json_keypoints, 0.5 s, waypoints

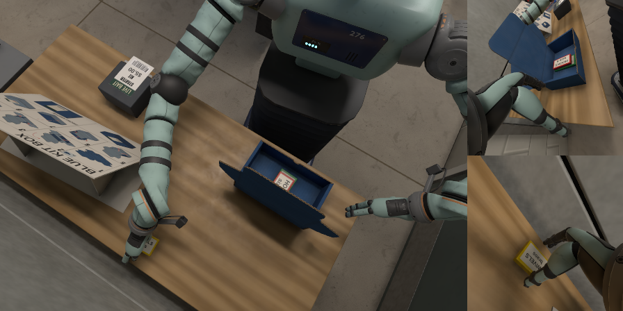R 674 -269 887, -2 -14 -99, 99 -13 0, 74, tips 13 -5 105, 18 81 107, 4 84 105. L 396 227 997, 0 0 -100, -42 91 0, 81, tips 12 11 103, 18 -87 105, 3 -90 105. Base. Camera 618 -66 1732, -29 -8 -95, -37 93 4
{"right": {"points": [676.5, -252.5, 1005.6, 627.3, -263.1, 886.9, 720.9, -275.3, 886.7], "thumb": [12.7, -4.9, 104.7], "index": [17.8, 80.6, 106.8], "middle": [3.5, 83.7, 105.5]}, "left": {"points": [396.5, 226.9, 1117.2, 375.2, 272.3, 997.1, 417.7, 181.1, 997.2], "thumb": [12.3, 11.0, 103.0], "index": [17.6, -87.1, 104.9], "middle": [3.3, -89.9, 105.0]}, "base": [0.0, 0.0, 0.000]}

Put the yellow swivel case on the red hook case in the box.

{"right": {"points": [676.0, -252.7, 993.4, 632.5, -263.8, 874.6, 715.3, -274.7, 874.6], "thumb": [12.7, 3.8, 104.5], "index": [17.5, 87.0, 105.1], "middle": [3.6, 74.2, 105.4]}, "left": {"points": [395.8, 226.6, 1117.6, 374.5, 271.9, 997.5, 417.0, 180.7, 997.7], "thumb": [12.3, 11.3, 103.6], "index": [17.6, -88.9, 103.7], "middle": [3.6, -90.6, 104.6]}}
